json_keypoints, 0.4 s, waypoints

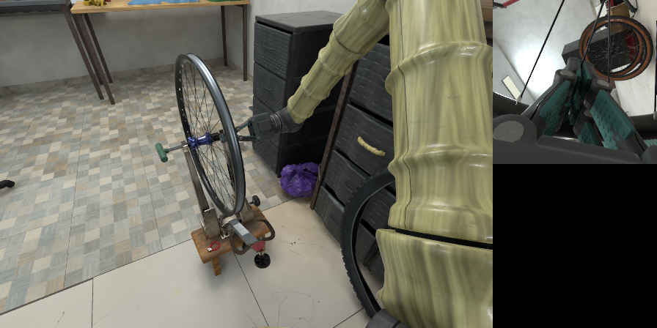R 690 -238 642, 0 100 -2, -61 -2 -79, 1. Base. Head -25 40. Camera 127 -37 1033, 69 -33 -64, -43 -90 0
{"arm": {"points": [691.0, -357.9, 644.7, 697.0, -237.7, 650.4, 683.9, -238.2, 633.6]}, "base": [0.0, 0.0, 0.000], "head": [-0.442, 0.695]}

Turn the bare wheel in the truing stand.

{"arm": {"points": [690.8, -358.3, 643.7, 696.2, -238.1, 648.6, 684.0, -238.5, 632.7]}, "base": [-0.1, 0.0, 0.000], "head": [-0.444, 0.694]}
